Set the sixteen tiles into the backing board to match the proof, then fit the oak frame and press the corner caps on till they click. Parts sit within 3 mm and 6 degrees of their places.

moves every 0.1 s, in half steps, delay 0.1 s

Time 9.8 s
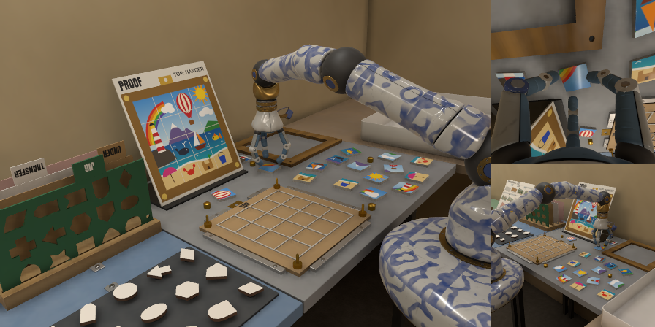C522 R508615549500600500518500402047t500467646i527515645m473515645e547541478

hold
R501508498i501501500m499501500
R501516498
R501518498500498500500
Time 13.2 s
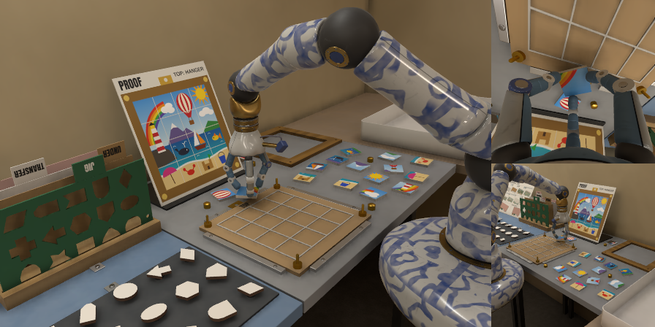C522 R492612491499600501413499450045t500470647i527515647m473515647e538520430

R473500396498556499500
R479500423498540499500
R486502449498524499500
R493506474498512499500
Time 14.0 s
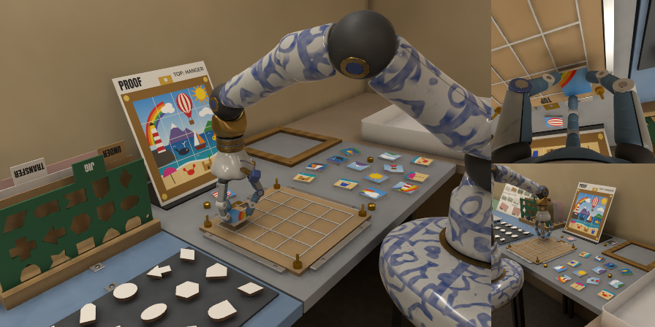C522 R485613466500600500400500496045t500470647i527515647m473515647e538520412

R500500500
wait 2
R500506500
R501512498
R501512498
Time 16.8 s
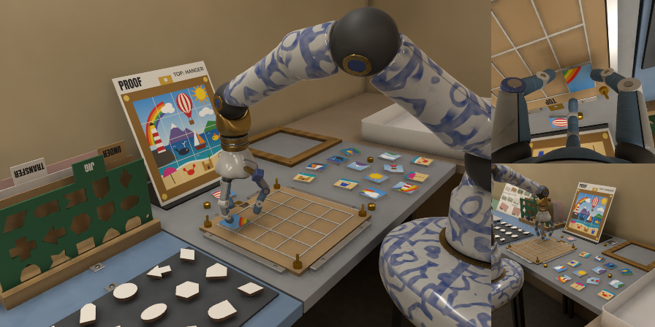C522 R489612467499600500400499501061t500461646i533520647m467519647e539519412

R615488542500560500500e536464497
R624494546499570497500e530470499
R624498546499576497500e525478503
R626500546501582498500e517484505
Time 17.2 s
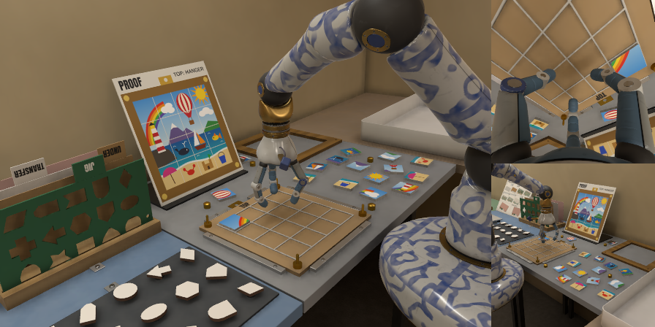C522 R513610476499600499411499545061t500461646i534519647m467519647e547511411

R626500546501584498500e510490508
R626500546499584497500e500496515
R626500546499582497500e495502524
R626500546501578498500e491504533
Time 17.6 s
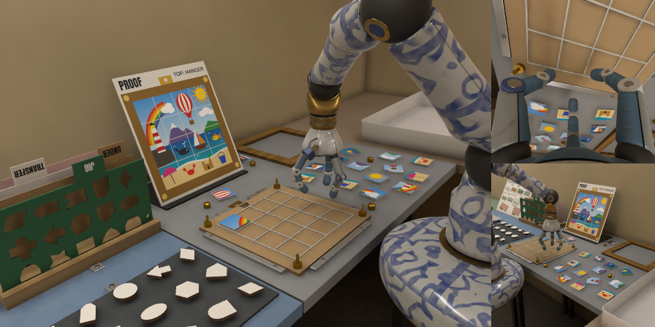C522 R540610485498600499454500589062t500461646i534519647m467519647e550508414

R623502543501572496500
R617506543500562496500
R594512535499546497500
R564518524501528498500
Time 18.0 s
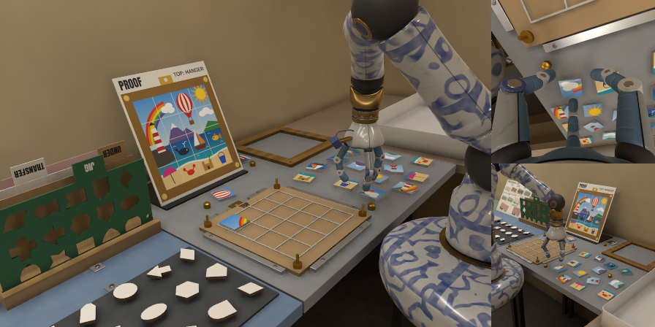C522 R565611494499600499501501600062t500461646i534519647m467519647e549508423

R534518512501514496500
R513516505501506498500e487512512
R504512501t500504500i496498500m504498500
Ri495497499m505497499
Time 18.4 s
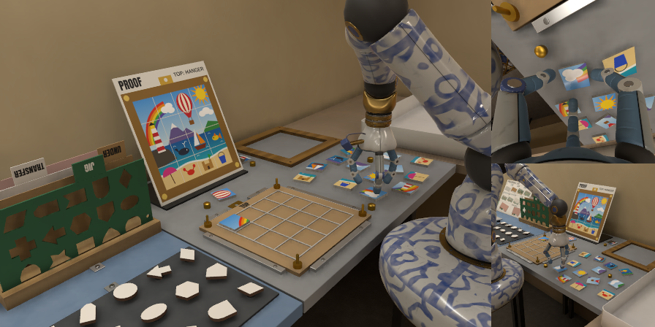C522 R571615496499600500511501599061t500461646i534519647m467519647e548510431

R500500500t500502500i498499500m502499500
Rt500501500i498499500m502499500
Rt500505499i494497499m506496499
Rt500502500i498499500m502499500
Rt500501500i501500500m499500500
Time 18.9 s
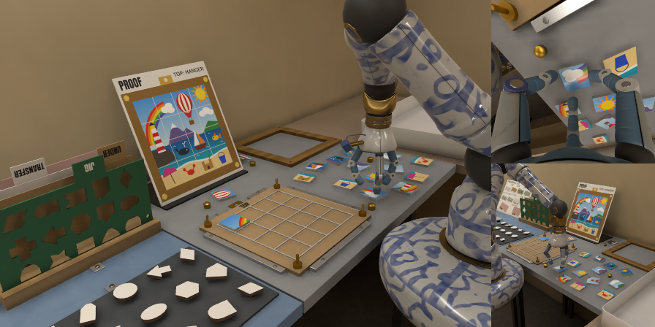C522 R571615496499600500511500599052t500465646i529517646m471517646e547510431

Rt500498501
Ri502501500
R500506500
R500516500
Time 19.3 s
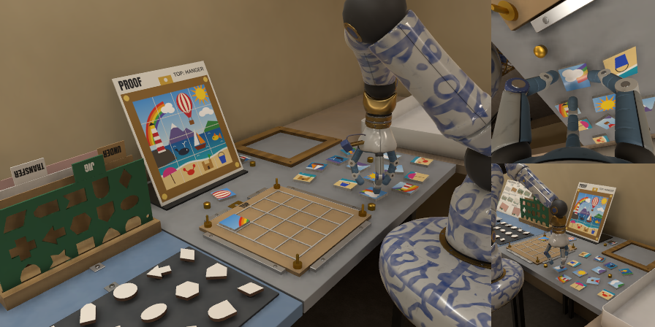C522 R571615496499600500511500599052t500466647i530517646m471517646e547510431

R500518500
R500516500
R500512500
hold
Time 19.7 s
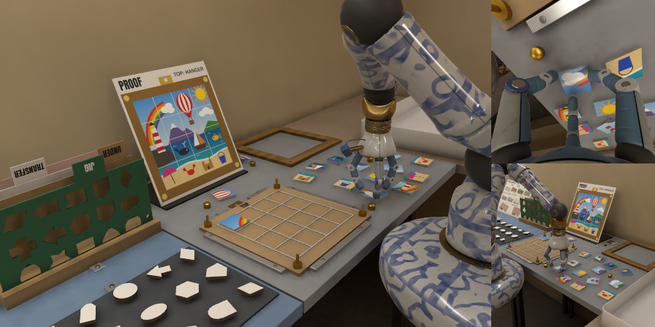C522 R571618496499600500511500599053t500465647i530517646m470517646e547511433

R500502500
Rt500504499i498499500m502499500
Rt500506499i496498500m504498500
Rt500506500
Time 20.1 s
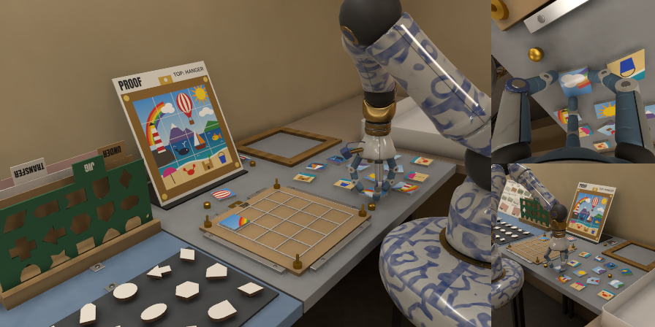C522 R571619496499600500511500599051t500467647i529517646m471517646e546511434

Rt500504500i496498500m504498500
Rt500504500i500501500m501500500
Rt500505500
Rt500502499i496498499m504498499
Rt500505498i492495497m508495497
Rt500506498i490494497m510494497
hold
Rt500507498
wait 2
R497484501
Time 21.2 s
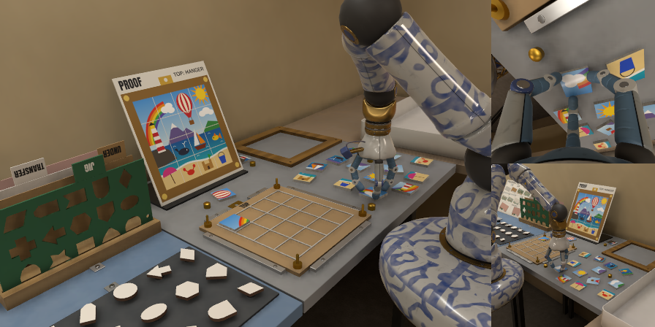C522 R571619496499600500511500599046t500472647i528516647m472516647e546511434

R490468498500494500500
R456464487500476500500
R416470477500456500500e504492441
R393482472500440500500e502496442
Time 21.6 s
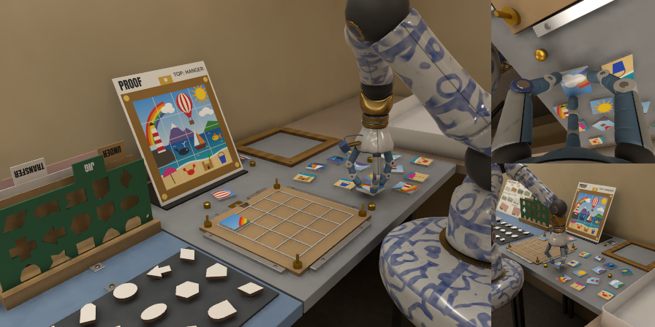C522 R567614495499600500503500600046t500472647i528516647m472516647e548509428

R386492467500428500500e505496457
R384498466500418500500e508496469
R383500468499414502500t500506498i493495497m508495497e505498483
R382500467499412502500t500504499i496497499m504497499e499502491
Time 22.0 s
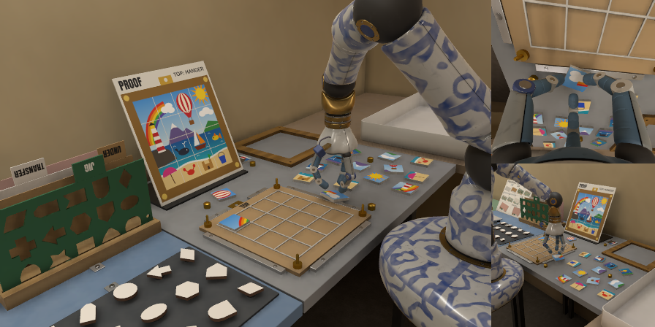C522 R543611489500600500453500588031t500477645i520512644m480512645e549509418

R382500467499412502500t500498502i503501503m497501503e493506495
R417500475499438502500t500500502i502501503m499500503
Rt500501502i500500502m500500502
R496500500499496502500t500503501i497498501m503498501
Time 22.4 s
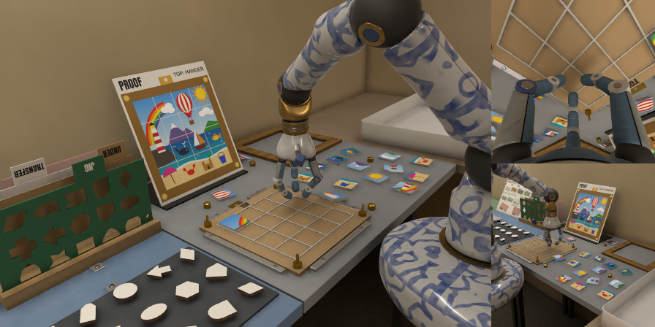C522 R521612482501600500412501548029t500478646i520512646m480511646e547510416

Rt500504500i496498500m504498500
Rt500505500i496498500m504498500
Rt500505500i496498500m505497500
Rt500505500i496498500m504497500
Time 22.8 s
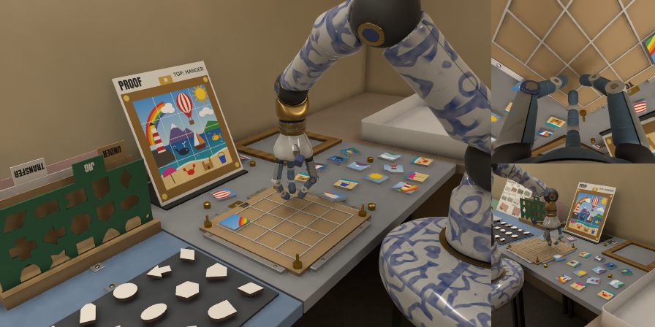C522 R520612482500600500411500546021t500483647i517510646m484509647e547510416

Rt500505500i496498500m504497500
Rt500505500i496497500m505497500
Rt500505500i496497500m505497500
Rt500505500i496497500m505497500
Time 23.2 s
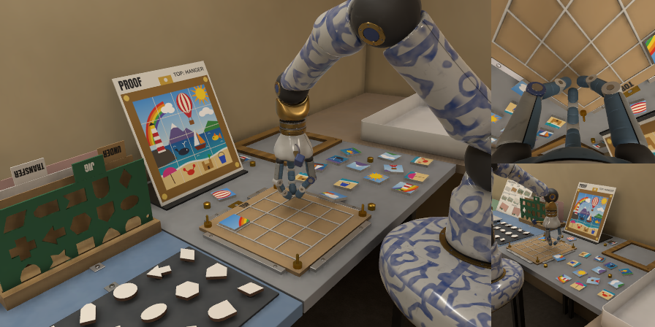C522 R520612482500600500411500546010t500489647i513507647m489506647e547510416

Rt500505500i495498500m505497500
R502498501500502500500t500494500i502501500m496502500
R504494501500510500500t500488500i508505500m491505499
R511490504500526500500t500483500i513507500m486508499
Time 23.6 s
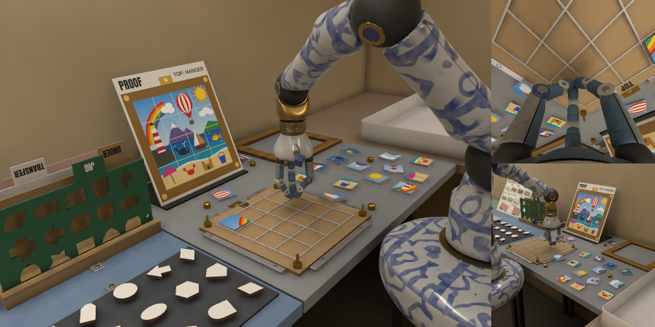C522 R520611482500600500412500547002t500492647i509505647m492504648e548510416

R520494510500552500500t500482500i516509500m483510500
R527498513500574500500t500481500i517510500m483510500e483516489
R529500514500586500500t500484499i514509500m485509500e477522487
R529500514500588500500e477524488
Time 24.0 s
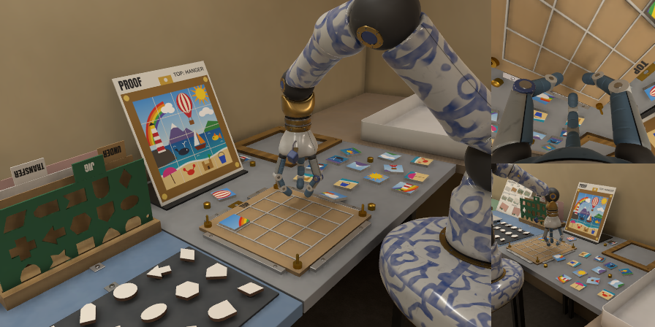C522 R524610484500600500434500575040t500471647i524514647m476514647e546511415

R527500513500590500500i505503500m495503500e476526490
R525500512500590500500t500499500e476528490
R525500512500590500500e477530493
R525500512500590500500e476530495
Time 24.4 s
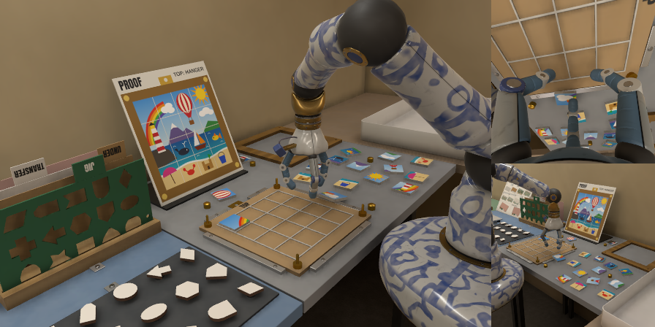C522 R530610487500600500495500600061t500461646i533520647m467519647e541517413

R523500512500590500500e475530497
R523500512500590500500e475530498
R525502512500590500500e475532503
R527502513500592500500e476532506
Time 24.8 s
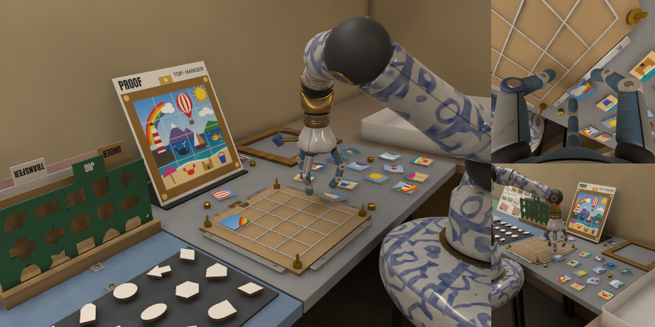C522 R535610489499600500559501581062t500461646i534520647m467519647e536523412

R527502513500592500500e477534508
R527504513500588500500
R527506513500580500500
R523508512500566500500
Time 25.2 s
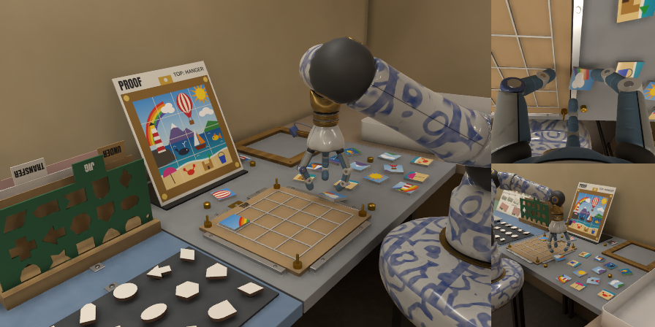C522 R541611492499600500597501526062t500461646i534520647m467519647e531530413

R518514509501546498500
R511518504501526498500e488522508
R506516502500512500500e491516507
R502510501t500503500i496498500m503498500
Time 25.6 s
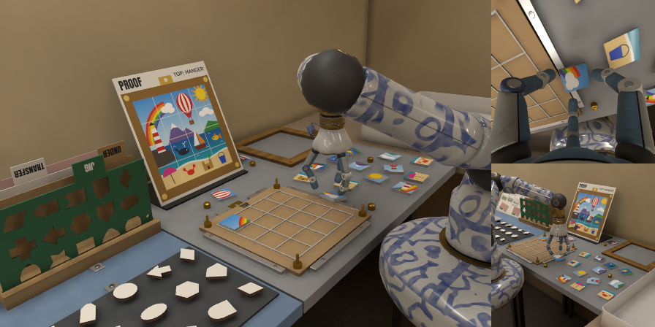C522 R544614494500600500599500489062t500461646i534520647m467519647e528534416

R500504500t500502500i497498499m503498499
Rt500500501i499499500m501500500
R500500500t500501500i499499500m501500500
Rt500504499i495497499m505497499
Rt500503500i498499500m502499500
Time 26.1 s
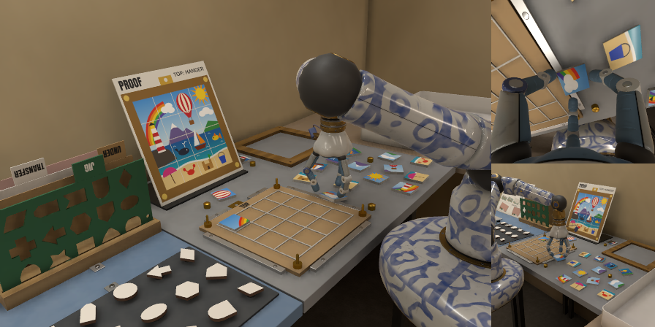C522 R545615494500600500599500487057t500462647i531518647m469518646e528535416

Rt500504499i496498499m504498499
Rt500500501i501501501m499501501
hold
hold
Rm499500500
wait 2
R504500501493500508500t500498500i502501500m498501500
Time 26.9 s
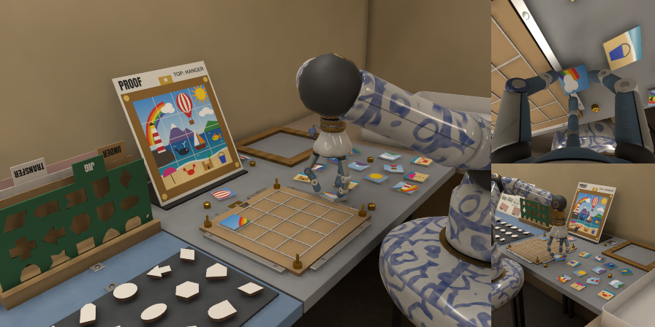C522 R545615494500600500599500488052t500465647i529517647m470517647e528535416

R505502504486500514500
R506502507483500517500
R505502504483500517500
R504506501487500512500
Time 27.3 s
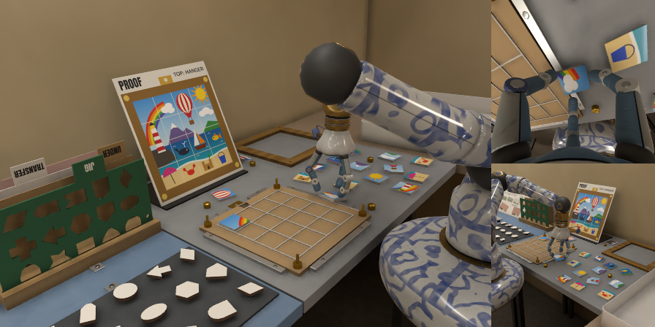C522 R545616495492599492599507487056t500464647i531518647m469518647e530531424

R502508501493500508500
R499508497
R501506498
R500504500
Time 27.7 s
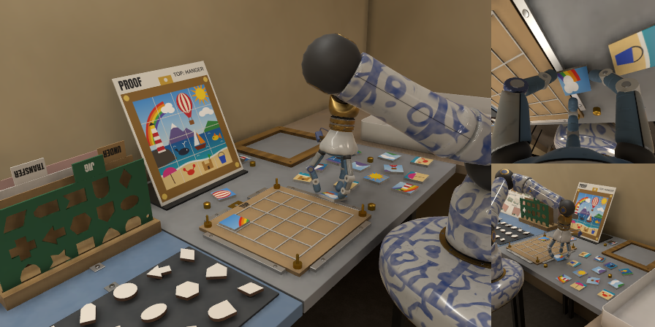C522 R545617495485598485598513487056t500464647i531518647m469518647e531529430

R500502500
hold
Rt500504500i497498500m502499500
R500500500t500506500i495497500m504498500
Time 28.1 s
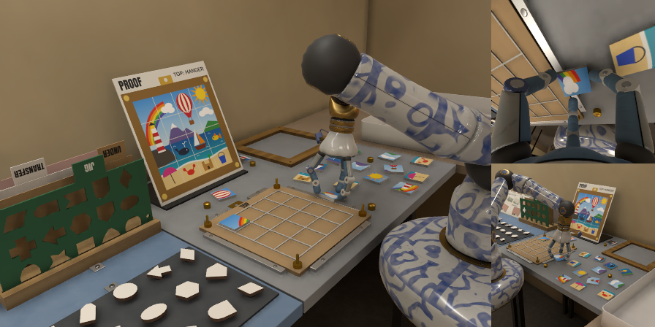C522 R545618494485598485598513487056t500464647i531518647m469518647e531530430

Rt500506500
Rt500506500i495497500m504498500
Rt500506499i495497499m504497500
Rt500506499i495497499m504497500
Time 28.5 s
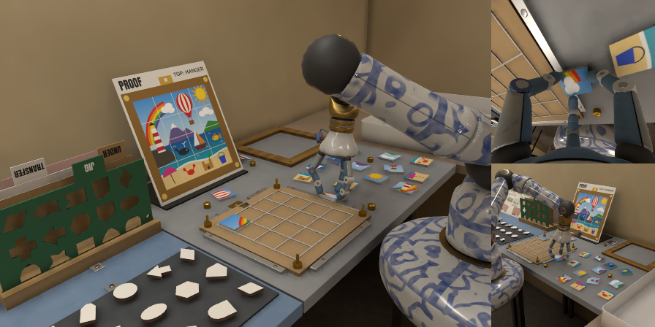C522 R545618495485598485598513487046t500470647i527516647m472516647e531530430

Rt500503499m503498499
Rt500507498i492495497m507496498
Rt500508497i490494496m509495496
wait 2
R496486499500496500500
R487472495502488501500e505492483
R455470482507464503500e505490457
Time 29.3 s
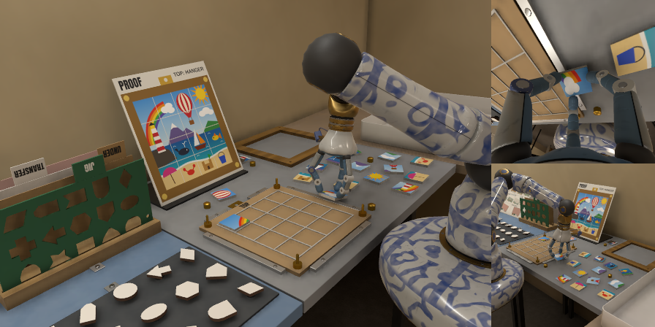C522 R545616494486598485599513489045t500471647i527516647m473516647e531529430

R422478469514438503500e506490436
R409488463516420502500e508492432
R409494463516412502500e509494441
R413498465514410502500e509496452
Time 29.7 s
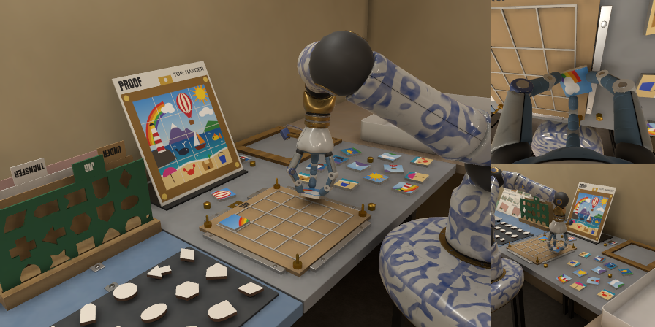C522 R529612488490599489592513537045t500471647i527516647m473516647e532527418

R417500465514412502500e508498460
R417500466513412501500e507500466
R415498466512412498500e504504474
R415500464510418497500e500508478
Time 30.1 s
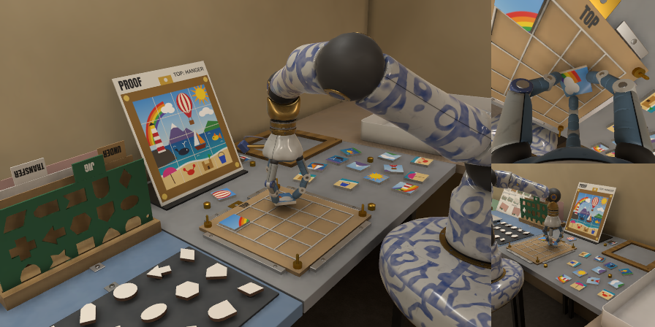C522 R510612481496600495548506587045t500471647i527516647m473517646e534527409

R421500466507428499500e498510484
R439500475505448498500
R457502483503468499500
R478506491502486501500
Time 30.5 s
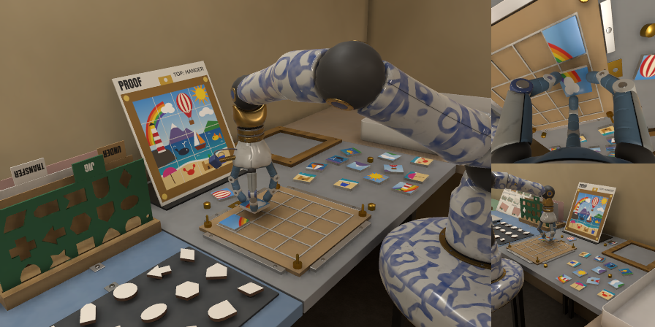C522 R495612475501600499503501600045t500471647i527516647m473517646e533530405

R493510497
R500508500499500502500
hold
hold
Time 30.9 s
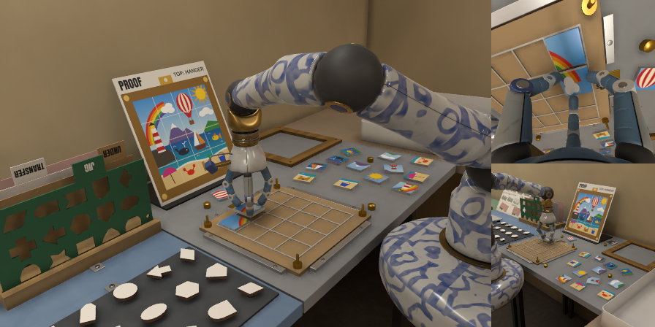C522 R493614474500600500499500600045t500471647i527516647m473517646e532531405

R500500500
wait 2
R501502503
R502504505
R501508503
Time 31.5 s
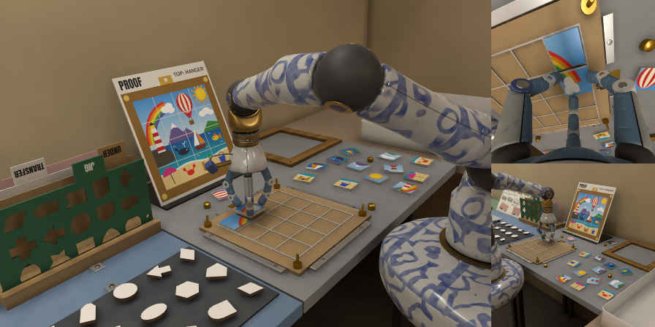C522 R494614474500600500499500600045t500471647i527516647m473517646e532531406

R502510501
R502508501
R499506502
R500506500
